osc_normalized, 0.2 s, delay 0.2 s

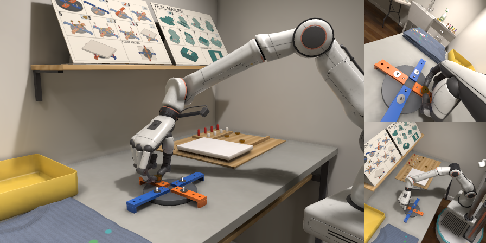R 478 491 27, 0 -1 -100, -24 97 -1, 7, tips 18 46 155, 29 85 156, 9 64 98, -14 59 89, -31 58 80. Base. Camera -263 913 358, 81 -56 -18, -57 -82 0

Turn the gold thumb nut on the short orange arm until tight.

[0.000, 0.000, 0.000, 0.000, 0.000, 0.000, 0.83, -0.006, -0.041, 0.004, -0.004, 0.039, 0.003, 0.000, 0.000, 0.000, 0.000, 0.000, 0.000, 0.000, 0.000, 0.000, 0.000, 0.000, 0.000]
